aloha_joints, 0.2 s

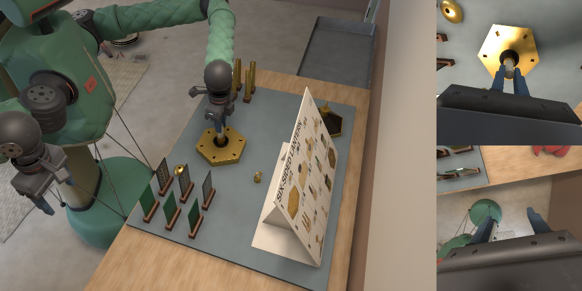R joints 71 126 -43 133 -60 104 -149, 272 -608 273, 0 0 -100, -28 -96 0, 72. L joints 99 6 -87 97 99 -93 -116, 638 -241 124, 0 1 -100, 46 89 0, 18. Torso joints 491. Base. Camera 673 -1023 918, -4 66 -75, 100 2 -3
[1.724, 0.104, -1.516, 1.686, 1.726, -1.624, -2.029, 0.17, 1.246, 2.206, -0.750, 2.315, -1.047, 1.819, -2.604, 0.66, 0.491, 0.000, 0.000, 0.000]

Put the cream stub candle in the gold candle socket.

[1.719, 0.105, -1.519, 1.688, 1.721, -1.620, -2.028, 0.13, 1.245, 2.206, -0.750, 2.315, -1.047, 1.819, -2.604, 0.66, 0.491, 0.000, 0.000, 0.000]
